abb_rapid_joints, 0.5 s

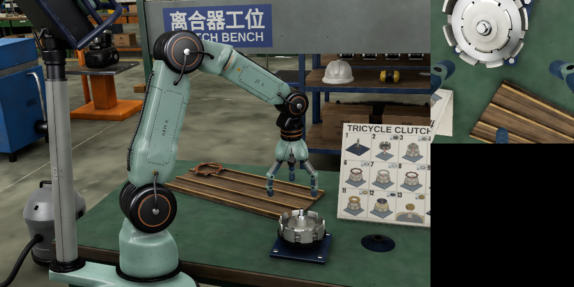R joints 45 8 112 9 54 -122, 287 -288 153, 0 0 -100, 30 95 0, 122, tips 0 -69 147, 59 34 147, -60 34 147. Torso joints 205. Base. Camera -990 -573 772, 87 35 -34, 35 -93 -7
MoveAbsJ [45.0,7.6,111.5,8.9,54.2,-122.4], vmax, fine, tool0;
g_MoveTo 121.5;
Set_thumb [0.0,-68.9,147.0];
Set_index [59.3,34.3,146.5];
Set_middle [-59.7,34.3,146.9];
Set_torso [204.7];
Set_base [0.0,0.0,0.0];

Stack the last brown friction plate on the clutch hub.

MoveAbsJ [27.5,10.3,109.4,6.3,51.6,-103.7], vmax, fine, tool0;
Set_thumb [0.0,-68.6,146.8];
Set_index [59.6,34.4,146.4];
Set_middle [-60.1,34.4,146.9];
Set_base [-0.1,-0.1,0.0];
